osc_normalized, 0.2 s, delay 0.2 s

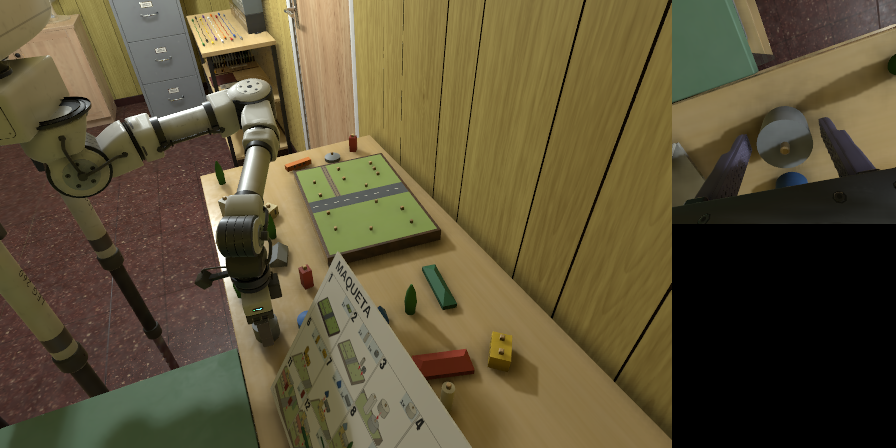R 542 -232 30, 0 0 -100, -10 99 0, 70. Base. Camera 646 -781 686, 8 78 -62, 98 -16 -8

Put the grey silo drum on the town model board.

[0.000, -0.001, -0.003, 0.008, -0.001, 0.004, 0.53, 0.000, 0.000, 0.000]
